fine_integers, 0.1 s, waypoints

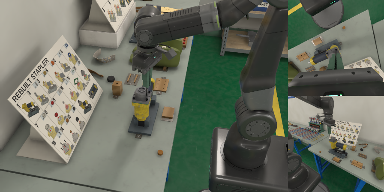R 423 -35 1036, 0 0 -100, 35 94 0, 3. Base. Camera 261 821 1673, 15 -77 -62, -98 -20 1
42303,-3526,103583,5525,30879,-4,326,0,0,0

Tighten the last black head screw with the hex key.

42293,-3452,102624,1415,31346,-9,7,21,-30,5
